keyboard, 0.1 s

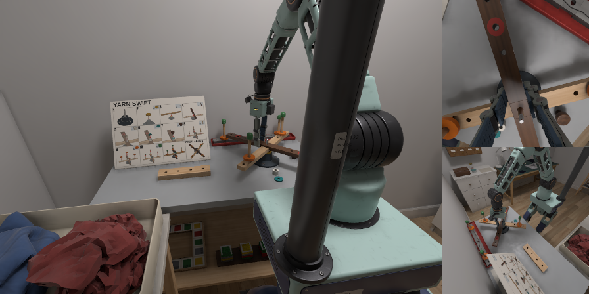R 159 394 869, -1 100 0, 62 0 79, 33. Base. Camera 487, -1 44 90, 100 3 0

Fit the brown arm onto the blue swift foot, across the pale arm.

> f2 x33
